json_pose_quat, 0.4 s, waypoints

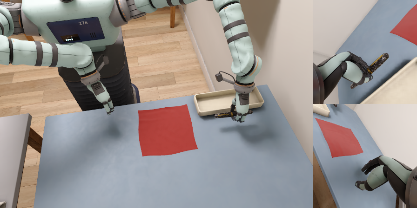R 417 81 86, 0 0 -100, 93 36 0, 31, tips 13 17 104, 18 61 105, 4 62 105. L 518 541 61, -16 0 -99, -99 -1 16, 15, tips 13 -26 104, 18 -53 105, 3 -54 105. Base. Camera 875 204 766, -54 7 -84, 16 99 -2
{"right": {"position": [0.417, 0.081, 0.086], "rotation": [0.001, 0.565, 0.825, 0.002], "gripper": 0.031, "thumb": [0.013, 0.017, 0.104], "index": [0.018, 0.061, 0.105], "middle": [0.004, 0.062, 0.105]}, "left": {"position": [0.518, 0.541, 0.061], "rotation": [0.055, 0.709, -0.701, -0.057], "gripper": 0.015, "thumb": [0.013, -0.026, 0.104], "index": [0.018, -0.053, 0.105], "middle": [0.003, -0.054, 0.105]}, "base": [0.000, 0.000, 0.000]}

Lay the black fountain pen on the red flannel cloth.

{"right": {"gripper": 0.032, "thumb": [0.013, 0.018, 0.104], "index": [0.018, 0.061, 0.106]}, "left": {"position": [0.499, 0.387, 0.054], "rotation": [0.024, 0.701, -0.713, -0.025], "gripper": 0.001, "thumb": [0.014, -0.037, 0.100], "index": [0.018, -0.045, 0.103], "middle": [0.004, -0.051, 0.104]}}
